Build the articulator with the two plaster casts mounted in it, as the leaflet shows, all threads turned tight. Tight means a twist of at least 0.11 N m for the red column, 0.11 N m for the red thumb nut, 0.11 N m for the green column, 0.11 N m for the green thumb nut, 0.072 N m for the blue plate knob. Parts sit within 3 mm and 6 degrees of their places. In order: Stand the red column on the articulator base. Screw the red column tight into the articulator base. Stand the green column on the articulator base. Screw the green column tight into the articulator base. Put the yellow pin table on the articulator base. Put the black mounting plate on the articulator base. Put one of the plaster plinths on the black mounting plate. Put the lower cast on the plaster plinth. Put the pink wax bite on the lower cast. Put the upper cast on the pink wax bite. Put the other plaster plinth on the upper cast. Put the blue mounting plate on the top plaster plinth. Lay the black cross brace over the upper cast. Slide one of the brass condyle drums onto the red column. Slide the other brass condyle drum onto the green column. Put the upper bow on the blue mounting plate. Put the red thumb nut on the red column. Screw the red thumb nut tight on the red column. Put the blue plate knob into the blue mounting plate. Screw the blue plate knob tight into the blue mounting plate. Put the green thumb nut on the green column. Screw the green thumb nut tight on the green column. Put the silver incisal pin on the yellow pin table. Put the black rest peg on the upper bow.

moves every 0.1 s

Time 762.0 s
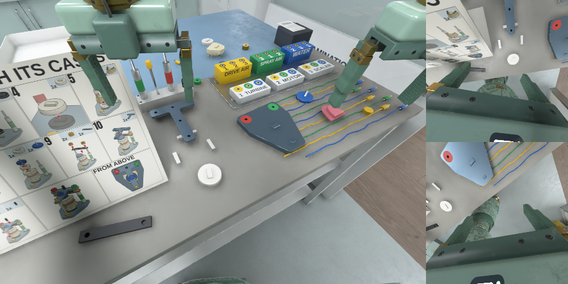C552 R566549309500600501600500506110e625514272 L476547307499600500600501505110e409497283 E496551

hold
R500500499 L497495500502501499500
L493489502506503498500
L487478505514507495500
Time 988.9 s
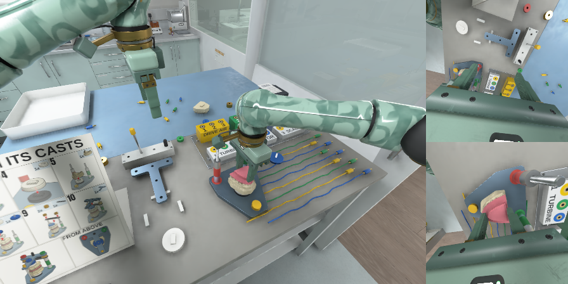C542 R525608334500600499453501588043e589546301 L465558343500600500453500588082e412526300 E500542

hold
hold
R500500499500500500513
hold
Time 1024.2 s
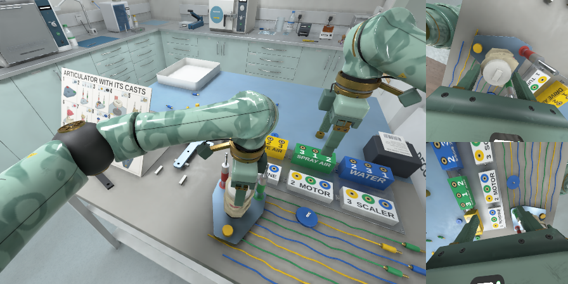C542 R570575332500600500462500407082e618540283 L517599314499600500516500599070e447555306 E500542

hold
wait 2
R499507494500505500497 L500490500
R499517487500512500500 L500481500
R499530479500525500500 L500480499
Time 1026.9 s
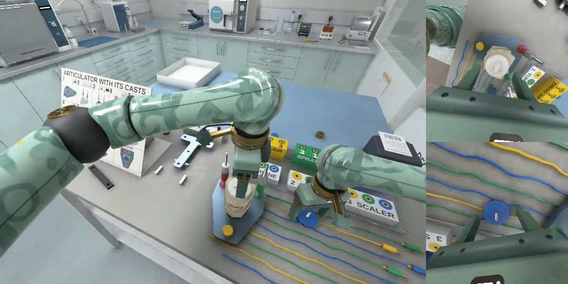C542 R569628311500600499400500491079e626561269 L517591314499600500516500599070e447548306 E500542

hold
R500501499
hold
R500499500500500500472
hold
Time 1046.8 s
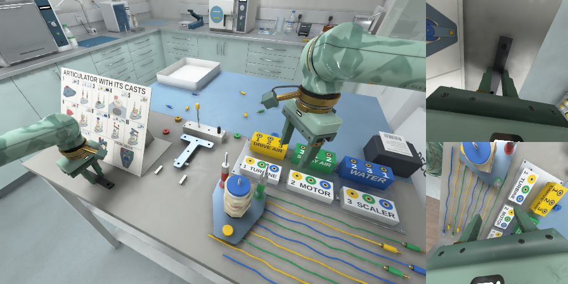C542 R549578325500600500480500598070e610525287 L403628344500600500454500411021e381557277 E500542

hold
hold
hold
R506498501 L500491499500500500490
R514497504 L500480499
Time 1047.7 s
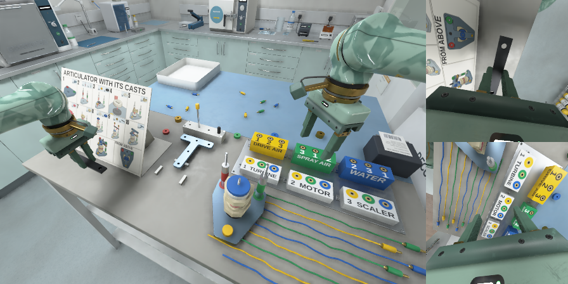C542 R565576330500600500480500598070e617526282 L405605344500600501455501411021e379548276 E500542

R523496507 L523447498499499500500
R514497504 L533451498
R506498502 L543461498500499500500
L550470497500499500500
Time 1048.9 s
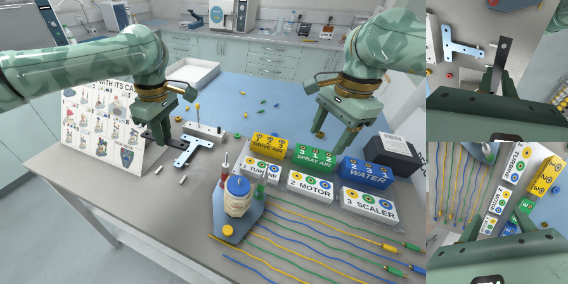C542 R570575332500600500480500598070e619527279 L472581340499600500459499409021e410530300 E500542

L560500496500499499500
L559500496
L558499496501499499500
L558499496
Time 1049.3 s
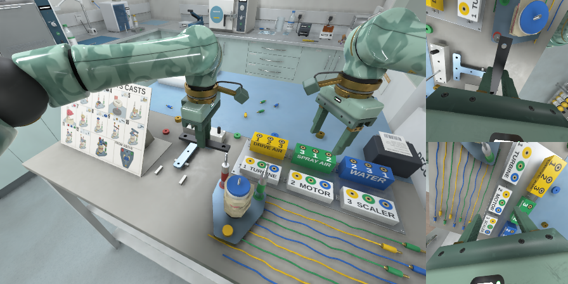C542 R570575332500600500480500598070e619527279 L498581338499600500461500408021e431529305 E500542

L558500496500499499500
L558500496
L552500496
L542502497501500500500
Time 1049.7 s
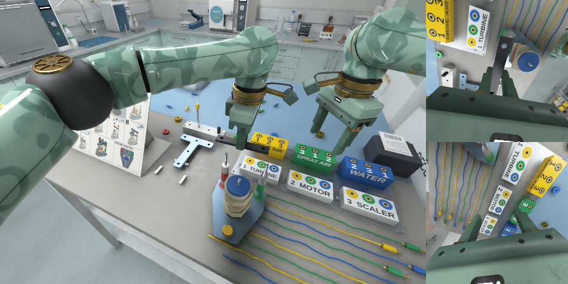C542 R570575332500600500480500598070e618527279 L522582336499600499462499408021e455529305 E500542

L524507499
L507511500
L499507501
hold
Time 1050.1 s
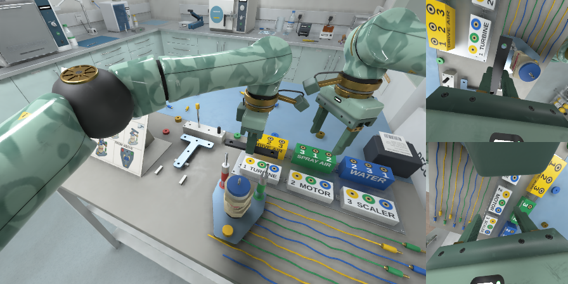C542 R570575332500600500480500598070e619527279 L526585336500600500462500408021e463532303 E500542

hold
hold
hold
hold
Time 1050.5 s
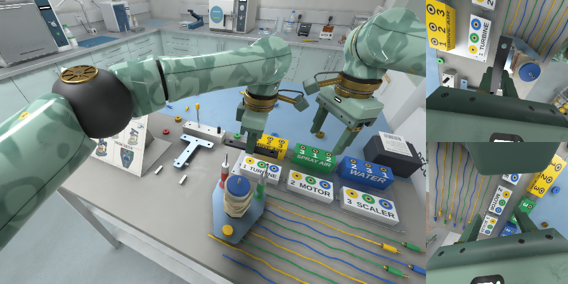C542 R570575332500600500480500598070e619527279 L526585336499600500462500408021e462532303 E500542

hold
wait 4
L499500499
hold
hold
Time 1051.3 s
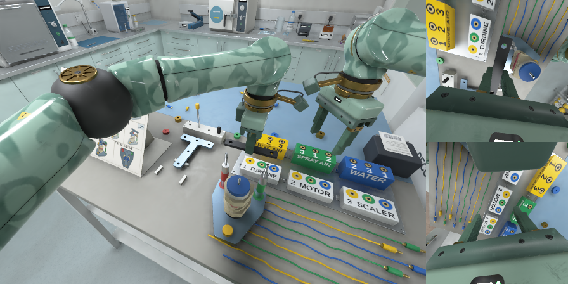C542 R570575332500600500480500598070e619527279 L526585336499600500462500408021e462532303 E500542

hold
L497500495500499500500
L494500490e488494502
L492501487
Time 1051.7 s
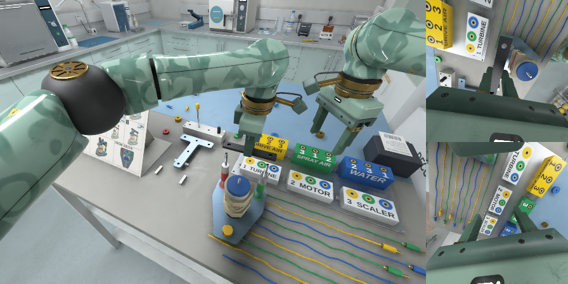C542 R570575332500600500480500598070e619527279 L524586334500600500462500407021e459531304 E500542

L492502486
L495503491
L499504497
hold
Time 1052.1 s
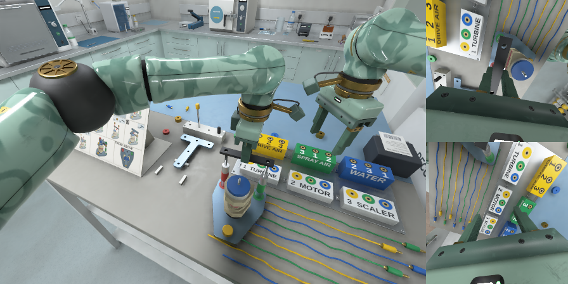C542 R570575332500600500480500598070e619527279 L522587331499600500462500407021e455531305 E500542

L500501499
L500502499
L500503500
L500503500
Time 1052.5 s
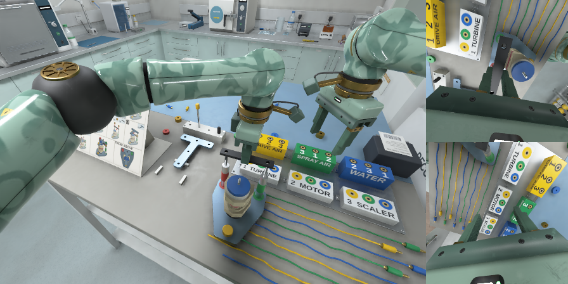C542 R570575332500600500480500598070e619527279 L522588331499600500462500407021e456531305 E500542

L500503499
hold
hold
hold
L499504500
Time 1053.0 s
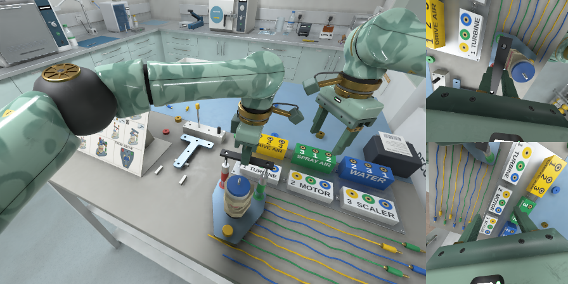C542 R570575332500600500480500598070e619527279 L523589331499600500462500407021e456532305 E500542

L499510500
L500516500
L500519499
L500517499
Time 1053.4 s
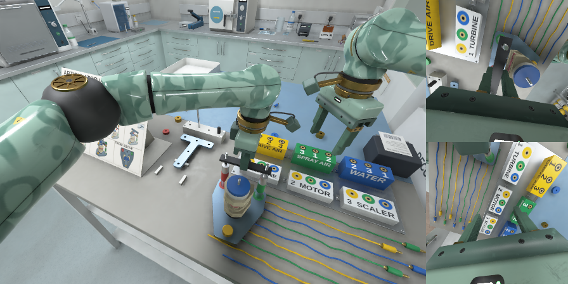C542 R570575332500600500480500598070e619527279 L522596331499600500462499407021e456536305 E500542

L500512500
L500508499
L500504499
L499502500
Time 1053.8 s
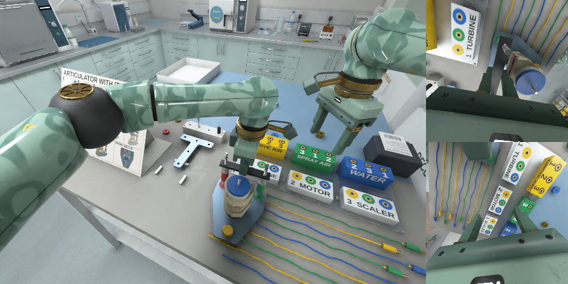C542 R570575332500600500480500598070e619527279 L522600331499600500462500407021e456539306 E500542

hold
hold
L500500500500500500511
hold
hold
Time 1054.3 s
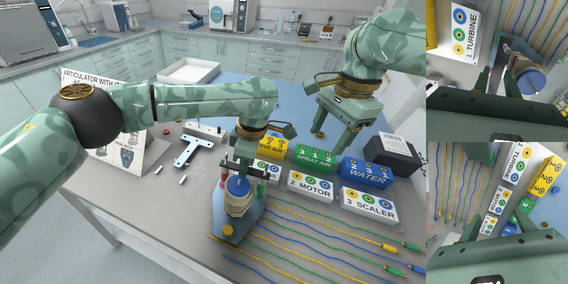C542 R570575332500600500480500598070e619527279 L522600331499600500462500407032e456539306 E500542

L500500499
hold
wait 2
R507500502500500500482 L500491499
R517500506 L499481497
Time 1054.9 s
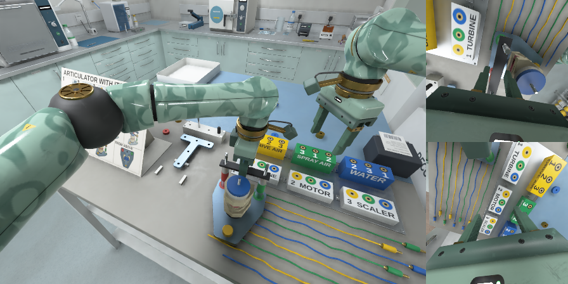C542 R571575333500600500480500598070e619527279 L523599330499600500462500407032e456538305 E500542

R530499510 L500468489
R540499514500501500500 L501458479
R543499515 L500457466
R538500513501501500500 L500464457
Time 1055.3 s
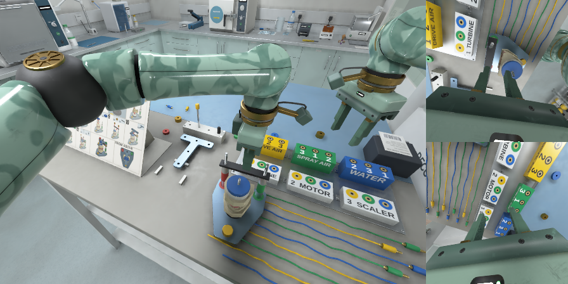C542 R587575338499600500481500598052e622529276 L522583322500600501462500407032e453526305 E500542

R527500510 L500470455
R516499506 L499478460
R508499503 L499486471
L500492482
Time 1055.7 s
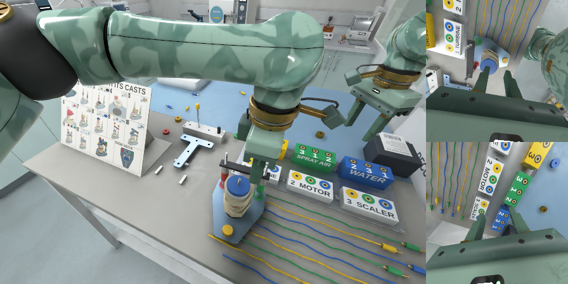C542 R595575341499600500481500598052e623531275 L522573305499600501462501407032e451516302 E500542

L500496491
hold
hold
hold
hold
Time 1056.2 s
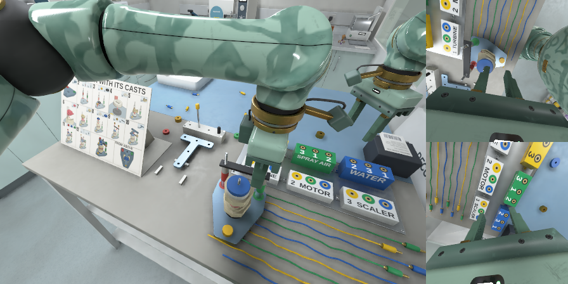C542 R595575341500600500482500598052e623531275 L522572303499600500462500407032e451515302 E500542

hold
B502504503
B506511508
B511519514
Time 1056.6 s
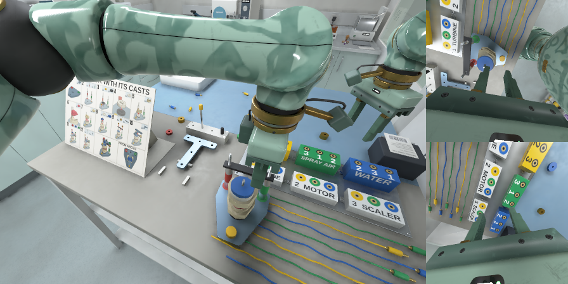C542 R595575342499600501482499598052e623531275 L522572303499600500462500407032e451515302 E500542

B515526519
B518531523
B520535525
B522539528
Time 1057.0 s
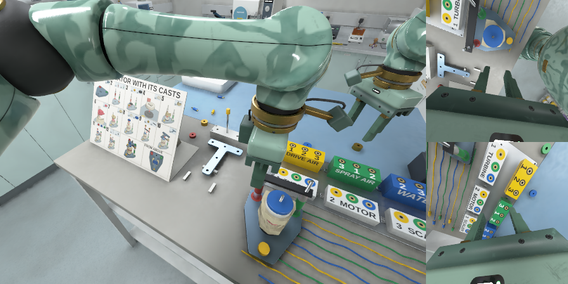C542 R595575341499600500482499598052e625531273 L522572303499600500463500407032e453515301 E500542

B522540529
B522539528
B521537527
B519534525
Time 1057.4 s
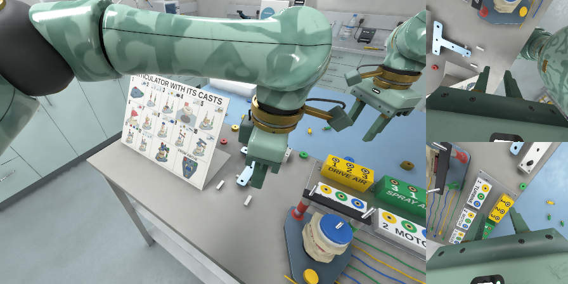C542 R595575341500600500482500598052e626530273 L522572303499600500462500407032e454515301 E500542

B517529521
B513522516
B509515511
B504508506
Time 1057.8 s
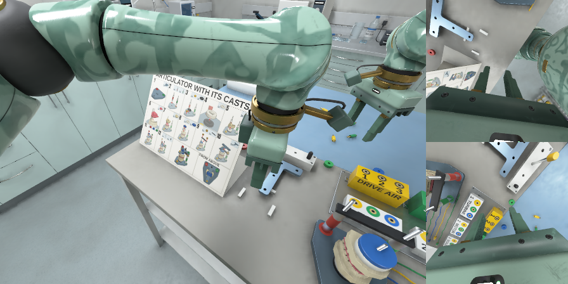C542 R596575341500600500482500598052e624530274 L522572303500600500462500407032e452515301 E500542

B502503503
B504504504
B508508507
B511512510
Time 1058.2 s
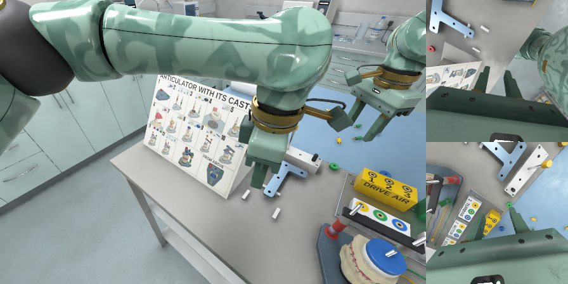C542 R595575342499600501482499598052e623531274 L522572303499600500462500407032e451515302 E500542

B515515514
B518519517
B520522519
B522524520
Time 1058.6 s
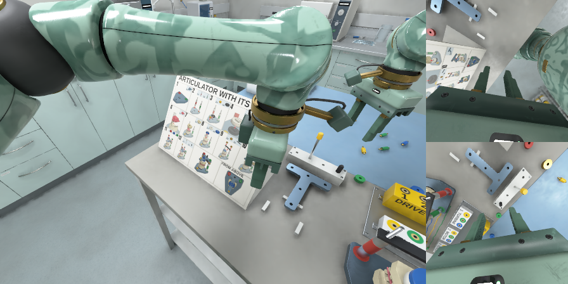C542 R595575341500600500482499598052e625531273 L522572303499600500463500407032e452515301 E500542

B523525522
B524526523
B524526523
B524526523
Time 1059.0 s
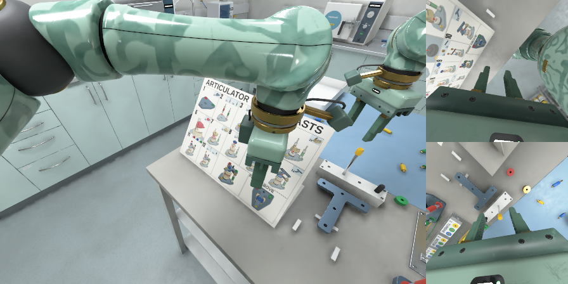C542 R595575341500600500482500598052e625531273 L522572303499600500463500407032e453515301 E500542

B523524521
B521522520
B519520518
B516517515
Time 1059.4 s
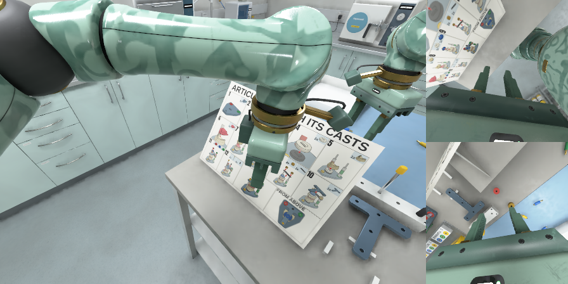C542 R595575341500600500482500598052e624531273 L522572303499600500462500407032e452515301 E500542

B513514512
B509511509
B506507506
hold
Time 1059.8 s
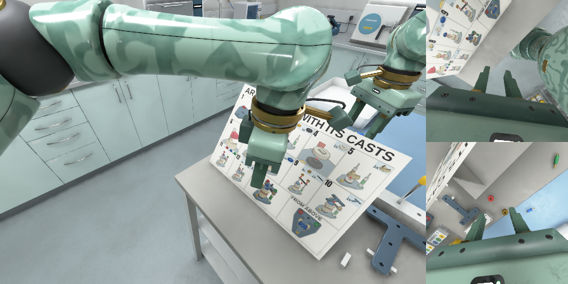C542 R596575341500600500482500598052e624530275 L522572303499600500462500407032e451515301 E500542

hold
hold
R504505501500498500500
R508513504500496500500
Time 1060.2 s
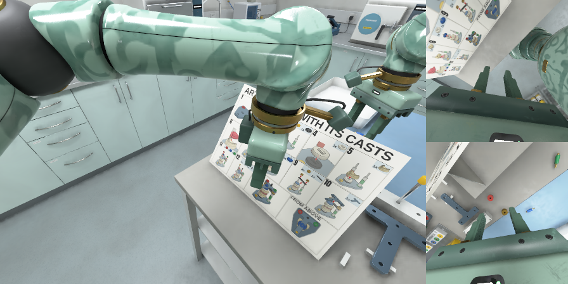C542 R597576342500600500479500598052e623531275 L522572303499600500462500407032e451515302 E500542

R517525507500492500500
R524535509500488500500
R528540510500484500500
R529542511501482500500
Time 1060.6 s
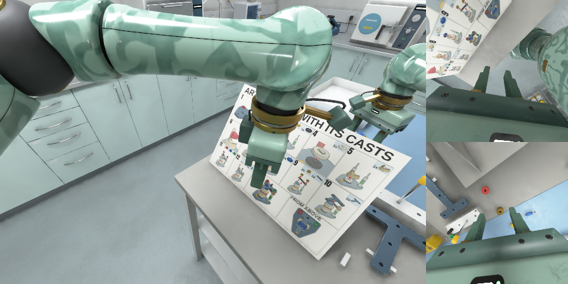C542 R607592346499600499460500592052e623539276 L522572303499600500462500407032e451515302 E500542

R529544512501481500500
R528543511501482500500
R523540509501485500500
R518535507501489499500
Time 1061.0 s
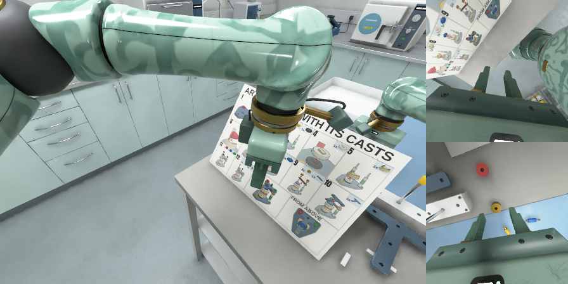C542 R619611350499600499439500579052e621549278 L522572303499600500462500407032e451515302 E500542

R510525504501494499500
R502516501501497500500
R500508500
hold
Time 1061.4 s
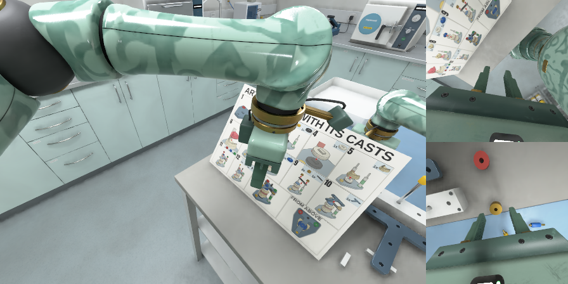C542 R620617351499600500436499577052e619553279 L522572303499600500462500407032e451515302 E500542

hold
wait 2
R500499499
R500500499
R501505499
